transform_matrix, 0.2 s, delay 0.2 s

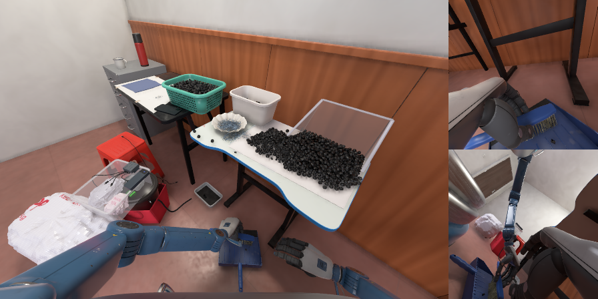R 433 -289 230, 44 62 -65, 16 65 74, 79, tips 21 16 177, 30 117 178, 6 117 178, -18 118 173, -39 121 155. L 609 -96 68, -1 -37 -93, -97 21 -8, 30, tips 21 -37 177, 30 -88 178, 5 -88 178, -18 -87 173, -40 -86 155. Head 0 40. Camera 139 -2 1159, 76 0 -65, 0 -100 0
right matrix: -0.881 0.165 0.443 0.433 0.434 0.655 0.619 -0.289 -0.188 0.738 -0.648 0.230; gripper: 0.079; thumb: 0.021 0.016 0.177; index: 0.030 0.117 0.178; middle: 0.006 0.117 0.178; ring: -0.018 0.118 0.173; little: -0.039 0.121 0.155
left matrix: -0.228 -0.974 -0.005 0.609 -0.905 0.214 -0.368 -0.096 0.360 -0.079 -0.930 0.068; gripper: 0.030; thumb: 0.021 -0.037 0.177; index: 0.030 -0.088 0.178; middle: 0.005 -0.088 0.178; ring: -0.018 -0.087 0.173; little: -0.040 -0.086 0.155
head: 0.000 0.699

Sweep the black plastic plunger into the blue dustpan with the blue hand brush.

right matrix: -0.881 0.165 0.443 0.432 0.434 0.655 0.618 -0.289 -0.189 0.737 -0.649 0.229; gripper: 0.080
left matrix: -0.232 -0.972 -0.017 0.592 -0.900 0.222 -0.374 -0.093 0.368 -0.071 -0.927 0.077; gripper: 0.015; thumb: 0.020 -0.070 0.166; index: 0.029 -0.069 0.171; middle: 0.006 -0.080 0.175; ring: -0.017 -0.083 0.171; little: -0.039 -0.083 0.155
